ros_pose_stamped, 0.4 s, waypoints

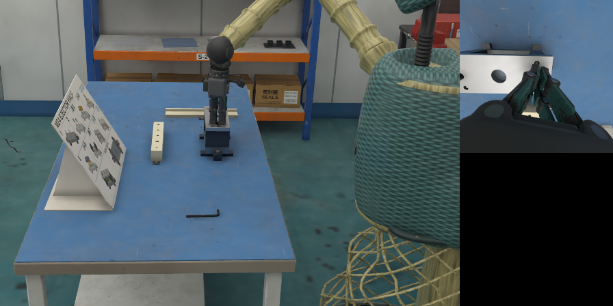R 642 -170 133, 0 0 -100, 5 100 0, 3. Base. Camera 320 1801 922, 13 -90 -42, -99 -16 3
pose: {position: {x: 0.6424, y: -0.1695, z: 0.1326}, orientation: {x: 0.024, y: 1.000, z: 0.002, w: 0.002}}
gripper: {position: 0.0029}
base: {forward: 0.0000, left: 0.0000, turn_left: 0.000}

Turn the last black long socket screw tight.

pose: {position: {x: 0.6426, y: -0.1699, z: 0.1324}, orientation: {x: 0.324, y: 0.946, z: 0.002, w: 0.003}}
gripper: {position: 0.0000}
base: {forward: 0.0000, left: 0.0001, turn_left: 0.000}
